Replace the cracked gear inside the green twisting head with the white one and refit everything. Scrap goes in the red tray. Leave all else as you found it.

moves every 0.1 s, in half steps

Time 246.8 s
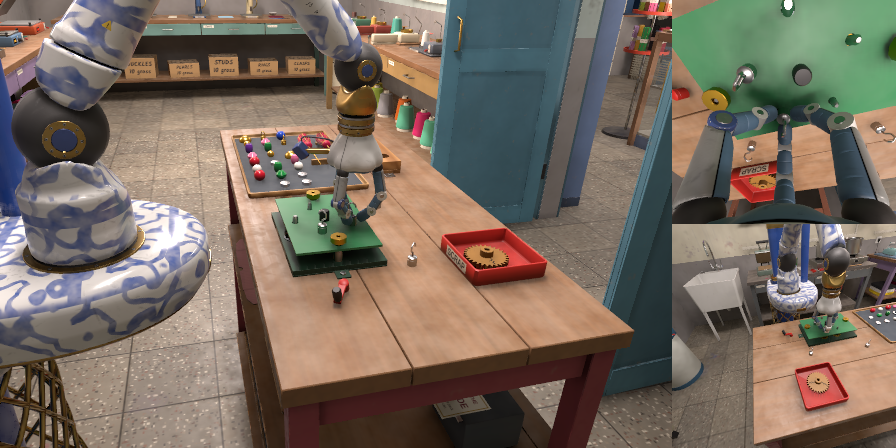C525 R509596461500600500551500586016t500483644i514509644m488508644e453477439

R512434492500496500500t500490502i510505502m488506502
R528420482500490500500
R552430465500480500500
R574456451500474500500
R584494444498472501500
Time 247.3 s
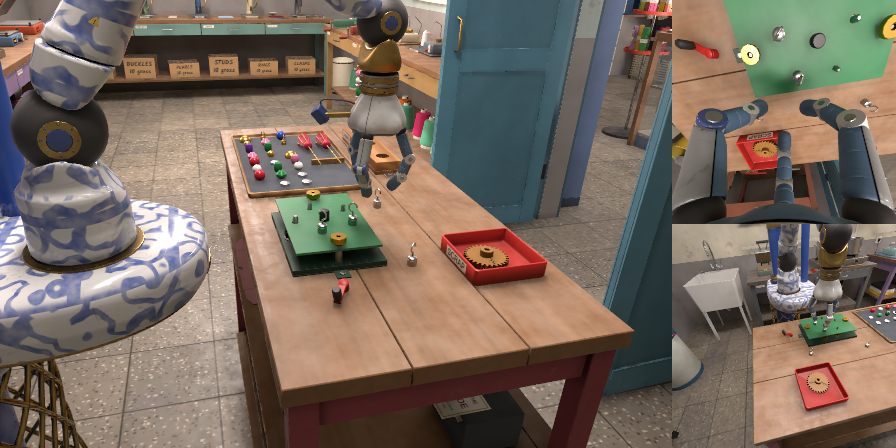C525 R519578454500600500539500592042t500471646i525515647m475515646e452475433

R582528444500472500500i501500500
R562560458500478500500e561542498
R539578472499484498500
R519572487
R505552496
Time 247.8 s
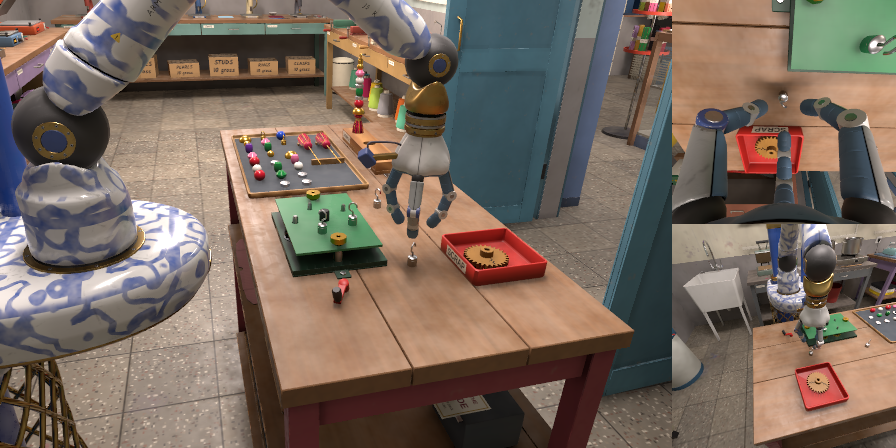C525 R534592444499600500522501597043t500471646i526515647m475515646e467485432

R500526500
R500508500
hold
hold
hold
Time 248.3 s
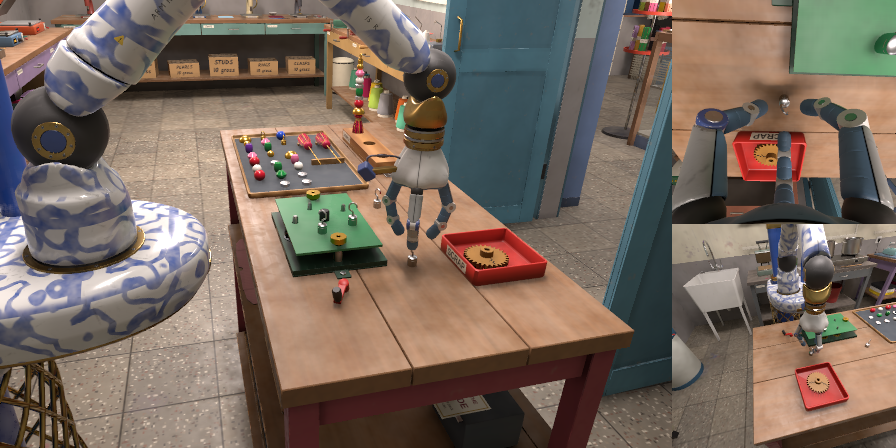C525 R534596444500600500523500597043t500471646i526515647m475515646e468486433

R500512500500498500500t500505500i495497500m503498501
R500526500t500511500i490495500m508495501
R500534500t500512500i490494500m510494500
R499536498t500503500i498499499m503498499
R497536499t500504498i494496497m506496497
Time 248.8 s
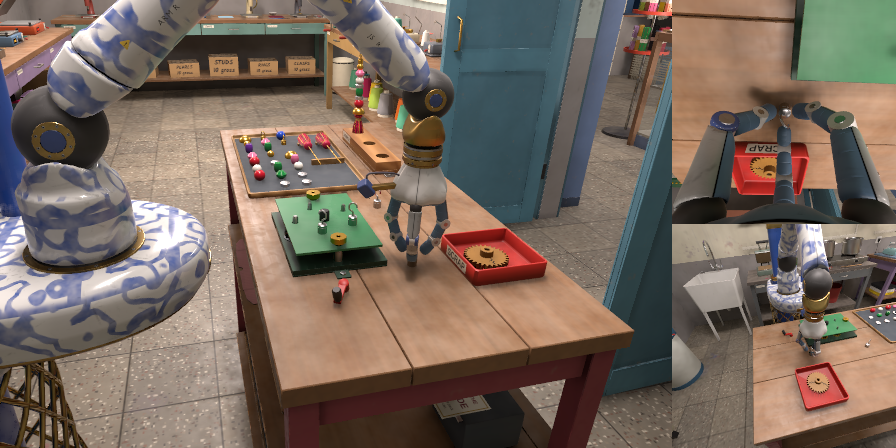C525 R534603443500600499522501598024t500481646i517510646m482510646e471489433

R500528500t500502500i498499500m502499500
R500518500t500503501i498499501m503498501
R500510500t500502501i498499501m502499501
Rt500502499i498499499m502499499
Rt500506498i493496497m507496497
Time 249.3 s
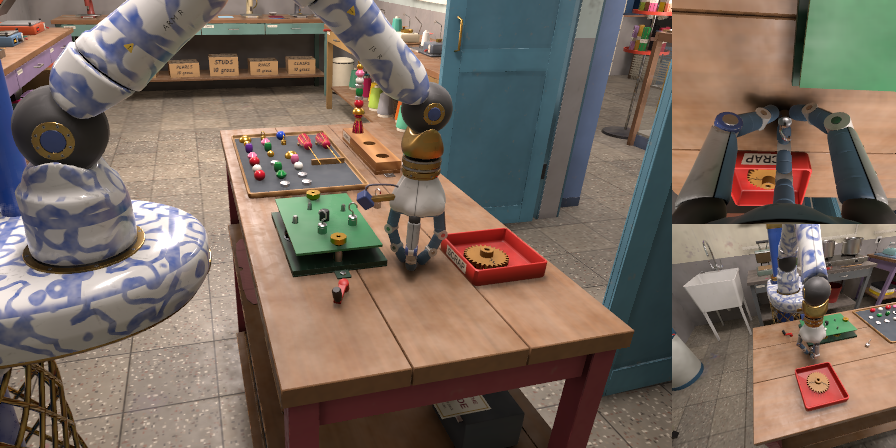C525 R534607444500600499522500598016t500485646i514508646m486508646e473492433

Rt500500501i499500500m501499500
Rt500499501i501501501m499500501
Rt500502498i497498498m503498498
Rt500506497i492495496m508496496
R500496500t500507496i490495495m510495495
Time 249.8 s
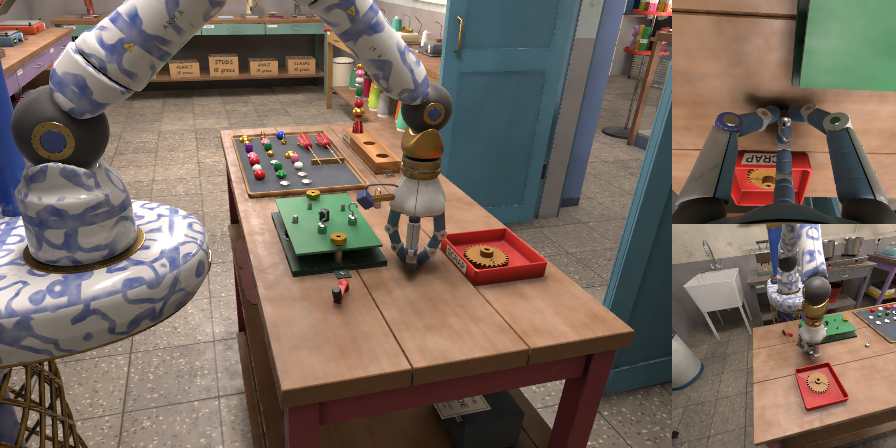C525 R534607444500600500522500598012t500486646i512507645m488507645e473491433

R500480500
R498458501i492496496m508495496
R494432506
R486414515
R472412531500498500500
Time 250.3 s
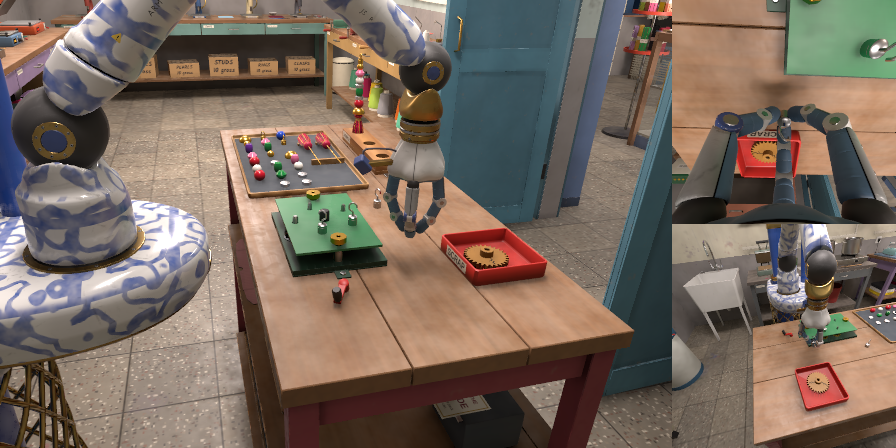C525 R532591446501600500522500598011t500487645i512507645m488507645e466485433

R457424547500496500500
R443454562501496502500
R434480573501496502500
R430496579
R427504578499498503500
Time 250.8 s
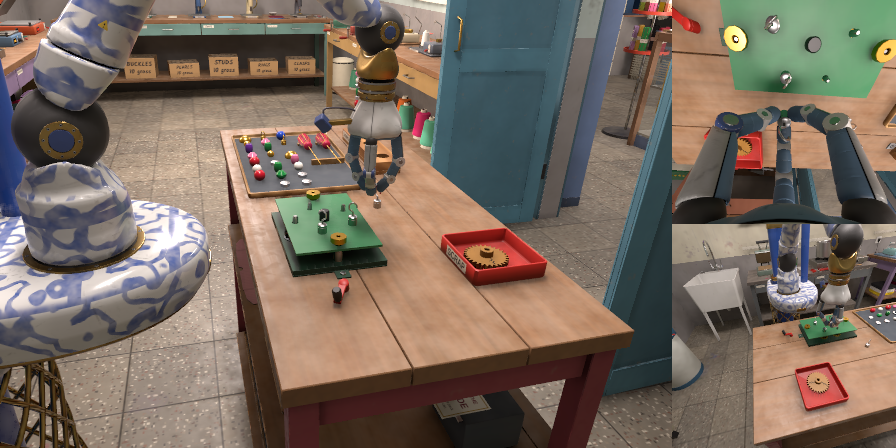C525 R517582462501600500519500598011t500487645i512507645m488507645e453476436

R434522571499496503500
R445538561
R466544537
R486538513
R496524501
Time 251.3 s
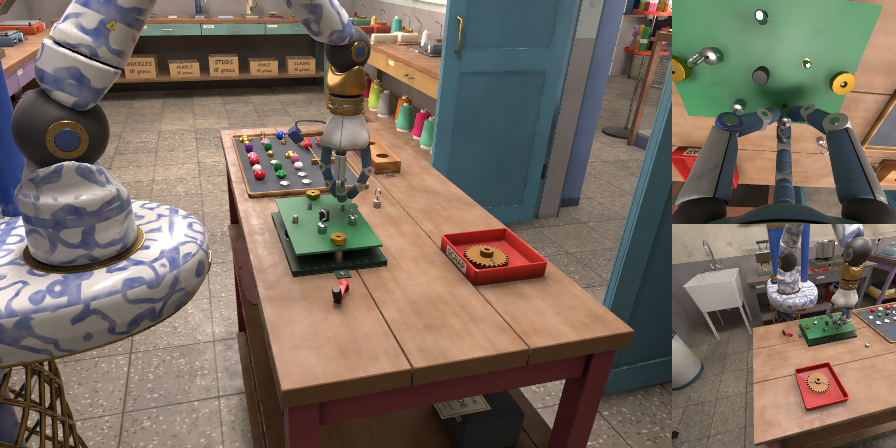C525 R505592475500600499517501598011t500487645i512507645m488507645e452477443

hold
hold
hold
hold
R501506502502498499500t500514493i482490488m519489487
R501514504t500525484i469483474m531482473
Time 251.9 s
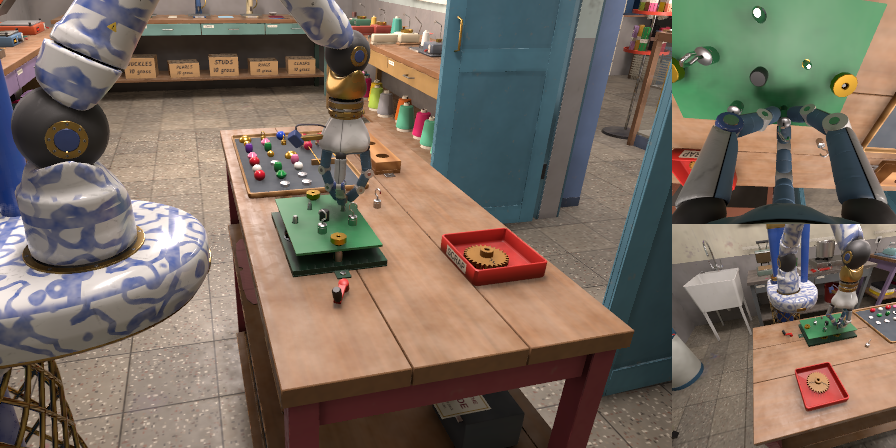C525 R505593476500600500516500599010t500487645i511506645m488507645e452478443

R501516502t500531477i464480464m537478463
R500514500i465480465
R500510500i465480466
R500510500i466480467
R498510501t500530478
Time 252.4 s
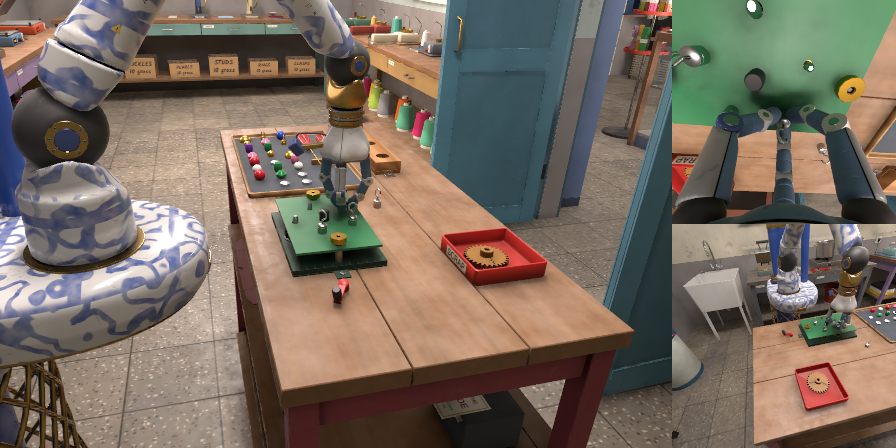C525 R505597476500600500516500599008t500488644i510506644m488507644e454479444

R498512501
R500514500
R500516500
R500518500
R500520500
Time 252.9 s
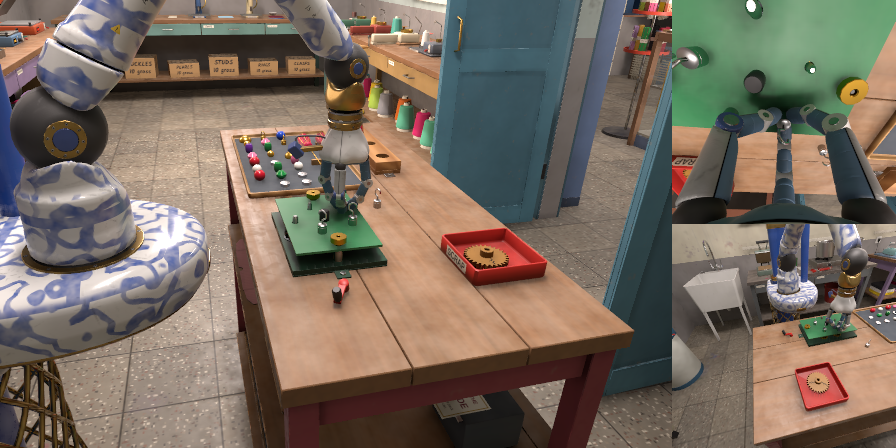C525 R505598476501600500516500599008t500489644i510506643m489507644e455480444

hold
R501520502
hold
hold
R501512502
R501502502
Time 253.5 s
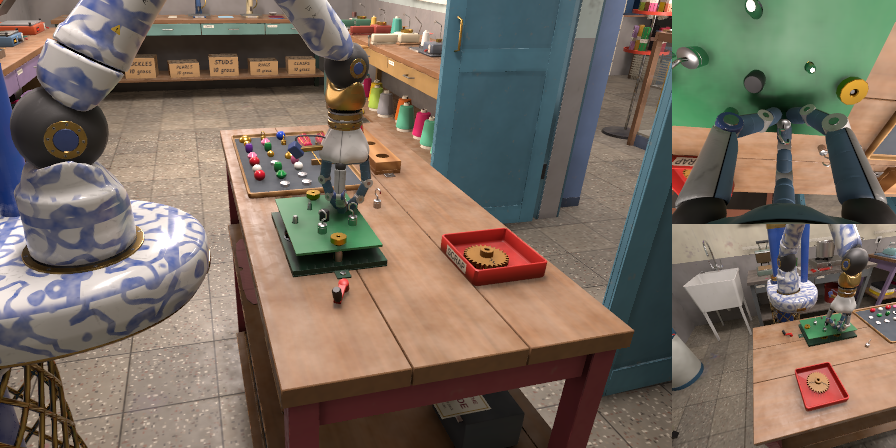C525 R505598476500600500516500599008t500488644i510506643m489507644e455480444

R500496500
R500492500500500500500
R498492501t500530478i465480466m536479465
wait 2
R500496500t500524485i471483476m529482476
R500500500t500509496i489494494m511493494
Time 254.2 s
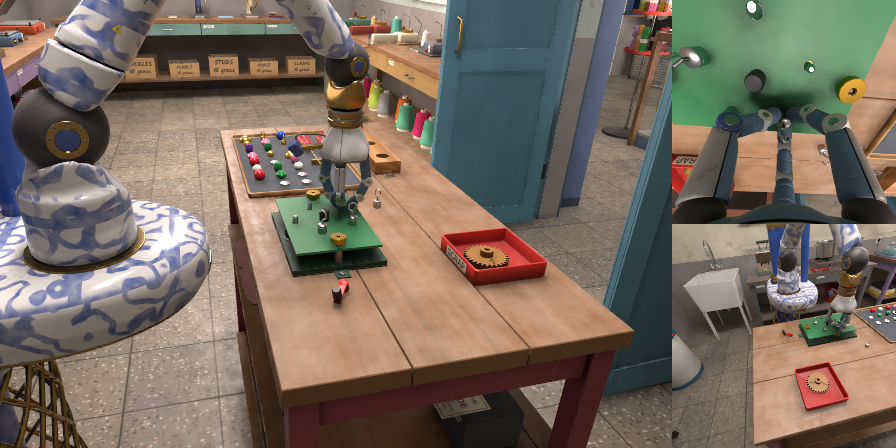C525 R505597476500600500516500599009t500488644i510506644m489507644e454479444

R500498500t500499500i499500500m500500501
Ri501500500m499501500
R500498500t500499499i501501499m499501499
R500494500t500499499i501501499m499501499
R500478500t500494500i505503500m496503500
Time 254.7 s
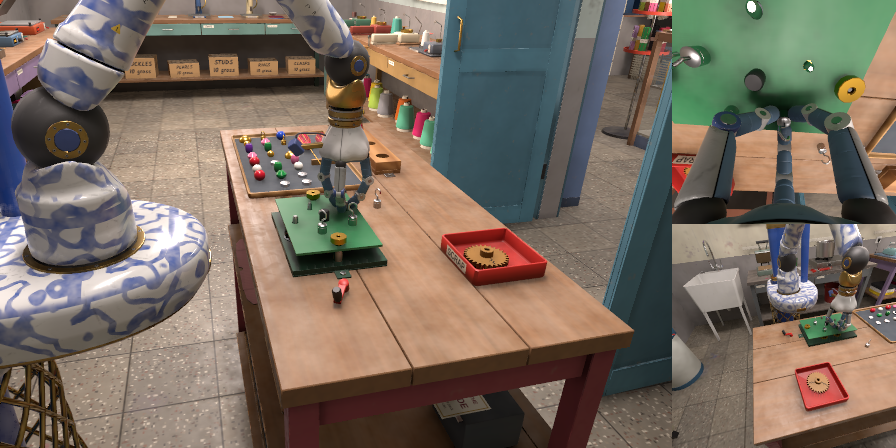C525 R505596476500600500516500599015t500485645i513508644m486509645e454479444

R500456500t500485501i512507501m489506501
R504430505
R510410516500502500500t500492501i508505501m492504501
R523410536500506500500i504502501e481492506
R538422555499510503500
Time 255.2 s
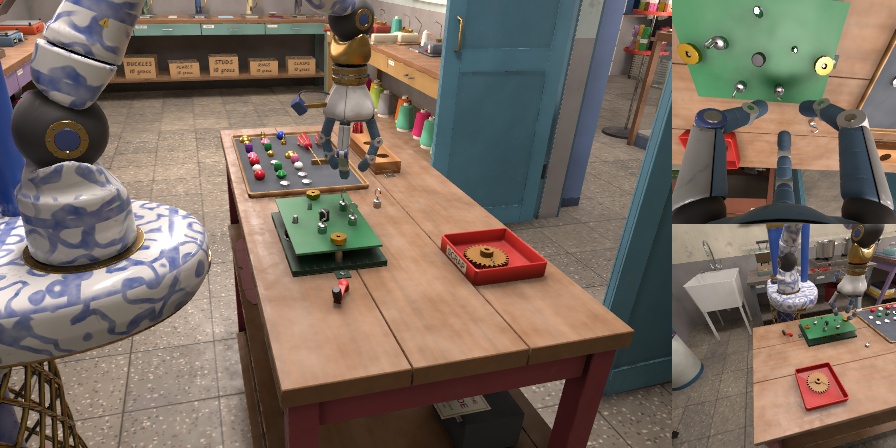C525 R508577480501600500519499598042t500471646i525514646m475515646e447475441

R551456575499512503500
R559494586500512500500
R555534580502512499500
R544568565502512499500
R530590545502510499500
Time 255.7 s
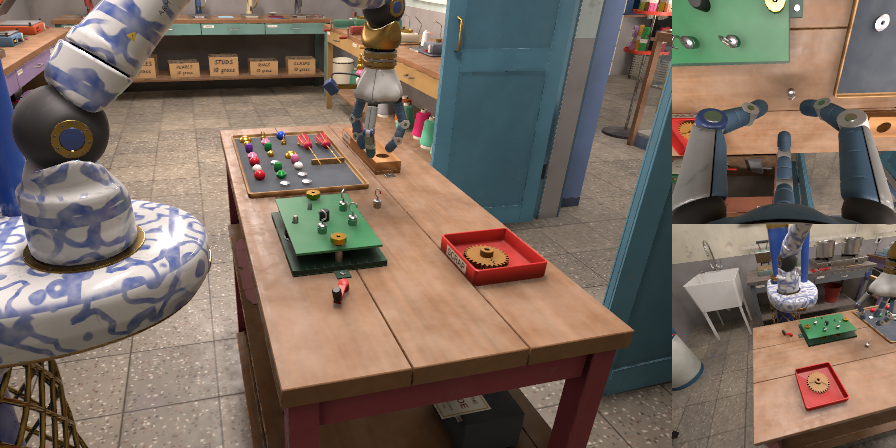C525 R521578499500600500529500596043t500470646i525515646m475515646e459488454

R517596526
R508578510
R501554504
R500528500
hold
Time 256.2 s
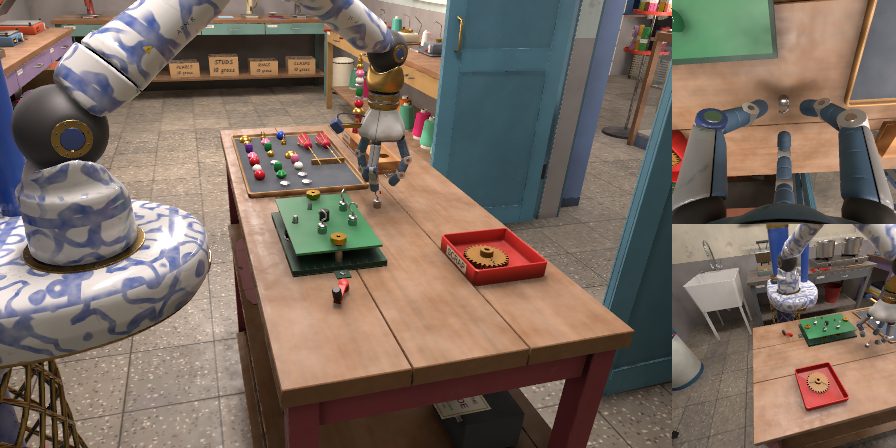C525 R524596503500600500531500595043t500470646i525515646m475515646e465497459

hold
hold
hold
R500512500500502500500t500504500i496498500m504497500
R500526500t500510500i491495500m509494500
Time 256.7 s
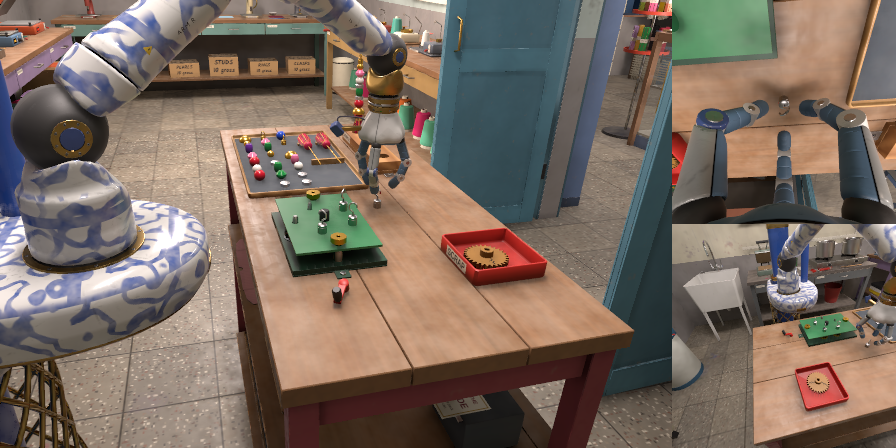C525 R524597503500600500532500595041t500471646i525514646m475515646e465497460

R500536500t500511500i490494500m510494500
R500538500t500506500i496497500m504498500
R500534500t500503499i495497498m505497498
R500528500t500501500i498499500m502499500
R500518500t500500501i499500500
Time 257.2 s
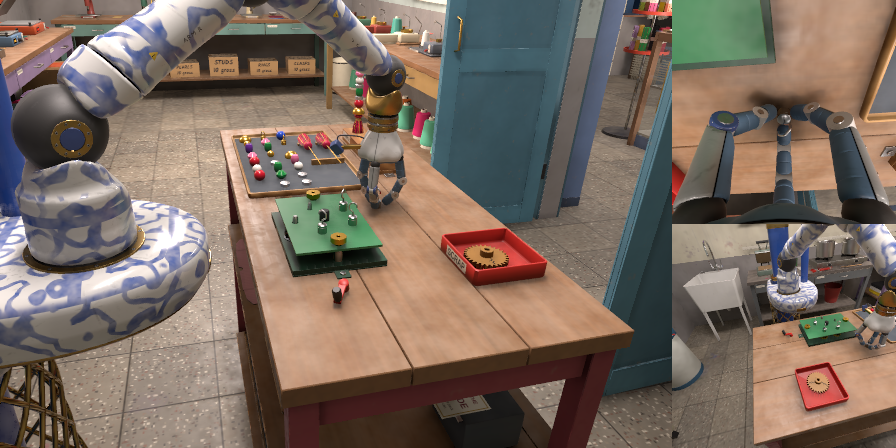C525 R524606503500600500532500595019t500482646i515509646m485509646e468501461

R500510500t500503499i496498498m504498498
Rt500501500i499500500m501499500
Rm501499500
Rt500503499i497498499m504498499
Rt500507497i492495496m509495496
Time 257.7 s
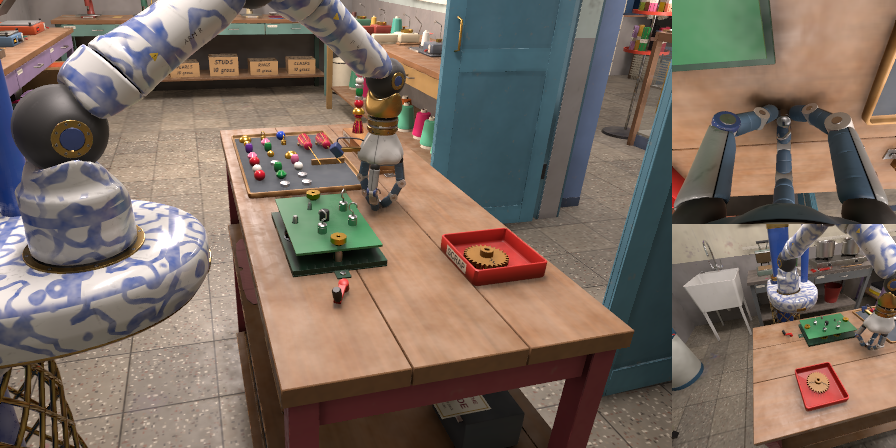C525 R524607503500600500532500595014t500484645i513508645m488507645e468502462

Rt500505498i494496497m506497497
Rt500506498i492495496m508496496
R499496498
R499476498m507496496
R497452497t500506497i493496496
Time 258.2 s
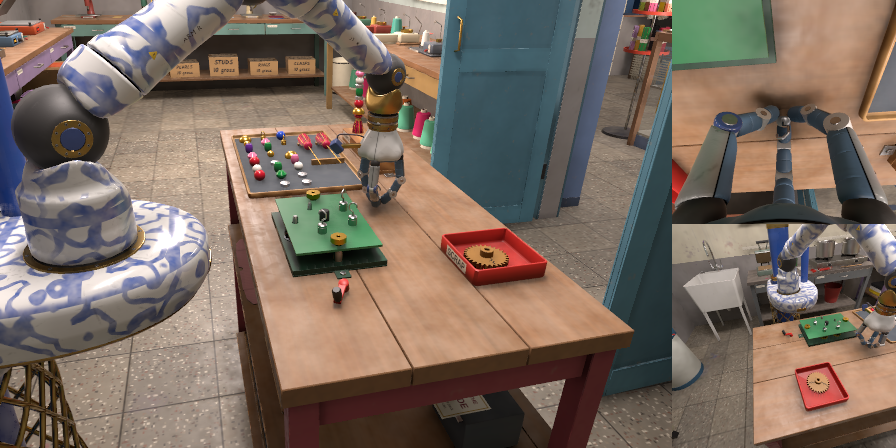C525 R524604503500600500532499595011t500485646i512507645m489506645e468501461

R486426490498496501500
R471412478498492501500
R445424457500488500500
R424450439500486500500
R413476431498486501500
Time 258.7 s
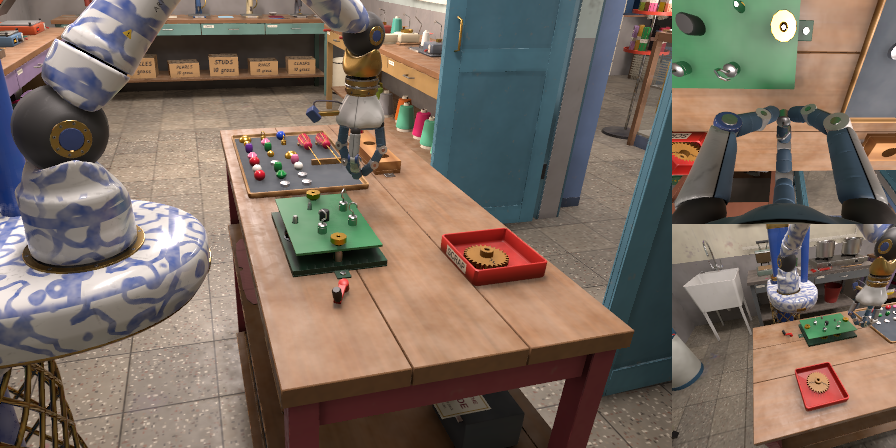C525 R513587494501600501524499597011t500486645i512507645m489506645e456484451

R408494430498484501500
R410506429498484501500
R416514434498486501500
R442526454499490503500
R468534475
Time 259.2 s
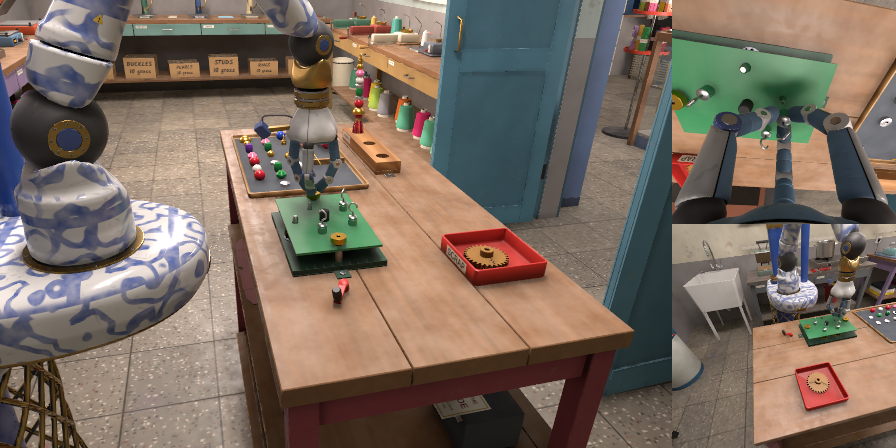C525 R491590477501600501512499599011t500485645i512507645m489506645e443472440

R489524491
R497508497498500501500
hold
hold
hold
R499506503t500514492i483490489m517490489
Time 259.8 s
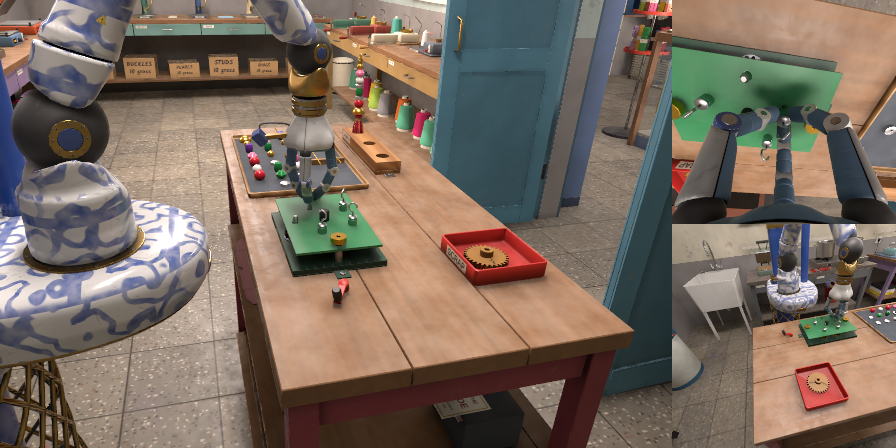C525 R490593476500600500512500599011t500485645i512507645m489506645e444473441

R499514504t500525483i470482475m529483475
R501516502t500531477i464479465m535479465
R500514500t500530478
R499512498
R499510498i466478466
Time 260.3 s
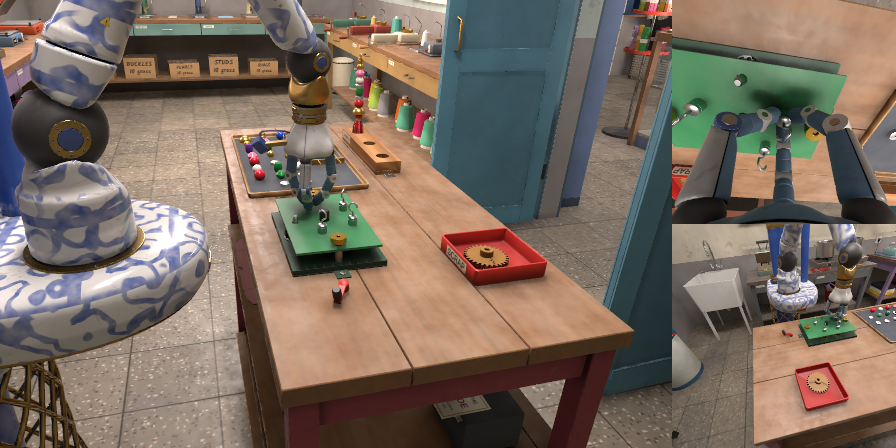C525 R490596477500600500512500599008t500487644i510508644m490505644e446474443

R500510500m535481466
R498510501
R498512501
R497516499
R497518499t500529479i468476467
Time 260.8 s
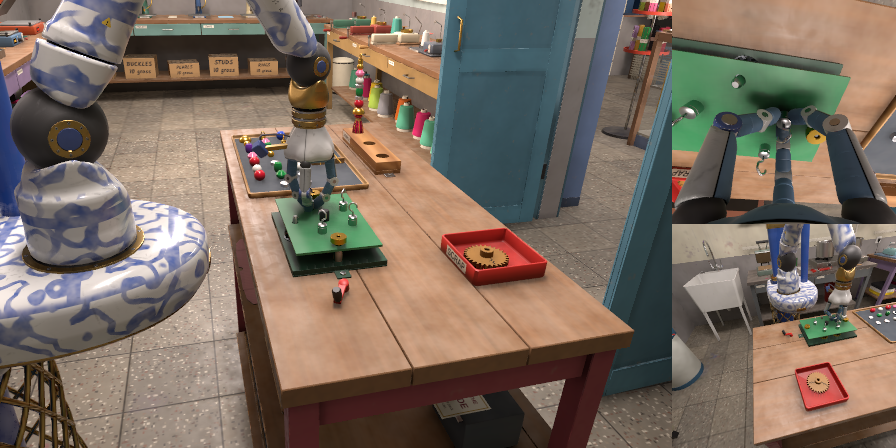C525 R490598477501600500512500599008t500487644i509508643m489505644e447475443

R498520501i467478467
R498520501
hold
hold
R498512501
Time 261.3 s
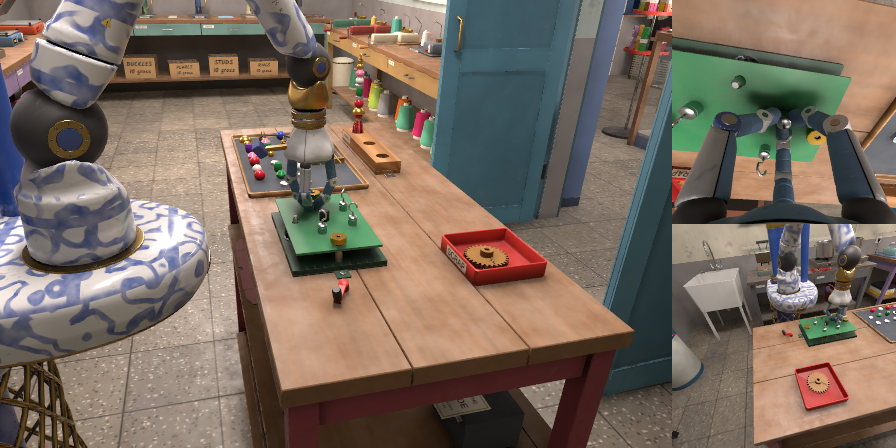C525 R490598477501600500512500599008t500488643i509509643m489505644e447475443

R498502501
R498496501
R498492501
R500492500
hold
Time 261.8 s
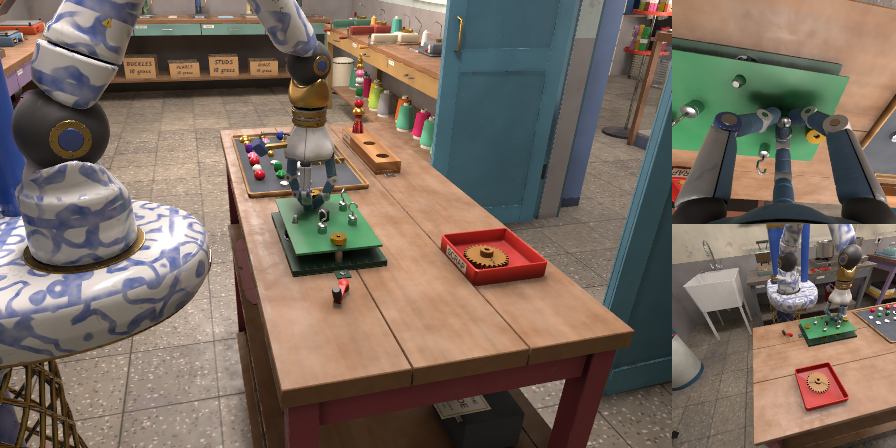C525 R490597477500600499512500599008t500487644i509509644m489504644e446475443

hold
R500496500t500523485i473481476m529485476
R500500500t500508496i490493494m511494494
Rt500499500i500500501m500500501
R497498499t500499500i501501500m499500500
R497496499t500499499i501501499m499501499
